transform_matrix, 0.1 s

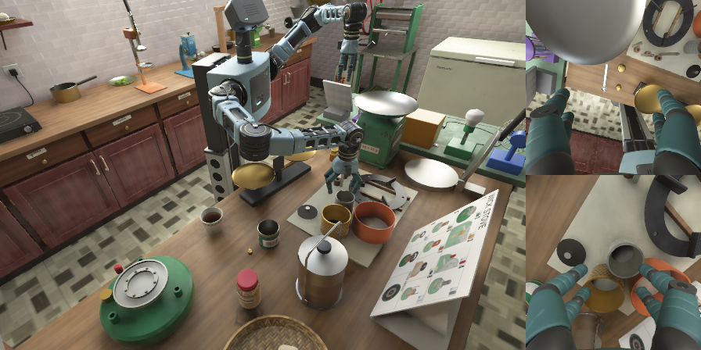R 525 -238 149, -1 0 -100, 93 37 -1, 67, tips 18 -42 131, 19 41 131, -19 42 131, -19 -42 131. L 435 184 418, 0 0 -100, 0 -100 0, 112, tips 19 66 131, 19 -66 131, -19 -66 131, -19 66 131. Base. Camera 599 -1045 815, -34 71 -61, 92 39 -5
right matrix: -0.370 0.929 -0.009 0.525 0.929 0.370 0.000 -0.238 0.003 -0.009 -1.000 0.149; gripper: 0.067; thumb: 0.018 -0.042 0.131; index: 0.019 0.041 0.131; middle: -0.019 0.042 0.131; ring: -0.019 -0.042 0.131
left matrix: 1.000 0.000 -0.001 0.435 0.000 -1.000 0.001 0.184 -0.001 -0.001 -1.000 0.418; gripper: 0.112; thumb: 0.019 0.066 0.131; index: 0.019 -0.066 0.131; middle: -0.019 -0.066 0.131; ring: -0.019 0.066 0.131
base: 0.000 0.000 0.000

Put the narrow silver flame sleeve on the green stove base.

right matrix: -0.428 0.904 -0.002 0.543 0.904 0.428 -0.003 -0.221 -0.002 -0.003 -1.000 0.125; gripper: 0.068; index: 0.019 0.042 0.131; ring: -0.019 -0.041 0.131
left matrix: 1.000 0.000 -0.001 0.435 0.000 -1.000 0.000 0.184 -0.001 0.000 -1.000 0.418
